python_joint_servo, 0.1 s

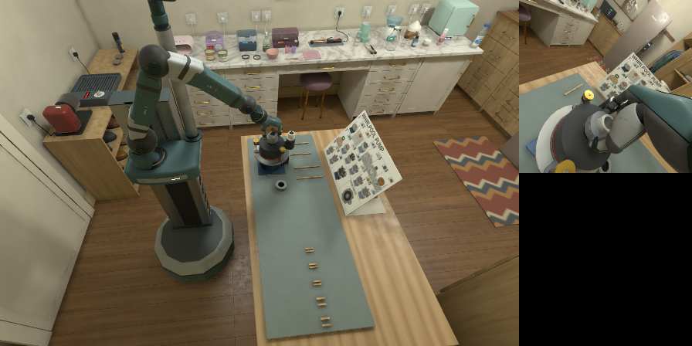R joints -97 19 113 10 0, -22 542 1094, 0 0 -100, -12 99 0, 32, tips 14 14 125, 17 77 126, 6 45 69. Torso joints 720. Base. Camera 852 393 1921, -62 6 -78, 11 99 0
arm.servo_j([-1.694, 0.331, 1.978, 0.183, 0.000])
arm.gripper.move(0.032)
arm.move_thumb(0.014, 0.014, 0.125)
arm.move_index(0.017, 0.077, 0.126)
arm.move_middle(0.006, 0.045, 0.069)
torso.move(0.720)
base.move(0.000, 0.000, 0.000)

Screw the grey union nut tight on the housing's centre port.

arm.servo_j([-1.693, 0.330, 1.977, 0.187, 0.000])
arm.gripper.move(0.017)
arm.move_thumb(0.018, 0.013, 0.124)
arm.move_index(0.013, 0.078, 0.126)
